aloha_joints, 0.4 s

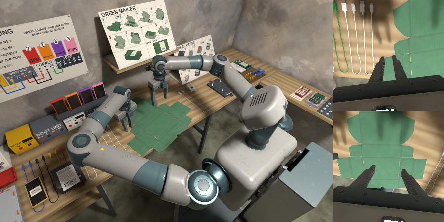R joints 100 14 -88 80 -81 96 -118, 651 -13 164, -1 0 -100, 10 -100 0, 88. L joints 100 40 -99 98 97 -87 69, 629 228 91, -1 0 -100, 21 -98 -1, 27. Torso joints 598. Base. Camera -53 494 951, 55 -44 -71, -61 -79 2
[1.745, 0.698, -1.725, 1.704, 1.699, -1.519, 1.207, 0.21, 1.741, 0.240, -1.533, 1.405, -1.419, 1.675, -2.065, 0.68, 0.598, 0.000, 0.000, 0.000]

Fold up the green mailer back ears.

[1.735, 0.684, -1.724, 1.679, 1.686, -1.507, 1.215, 0.00, 1.670, 0.356, -1.563, 1.347, -1.495, 1.632, -2.326, 0.38, 0.598, 0.000, 0.000, 0.000]
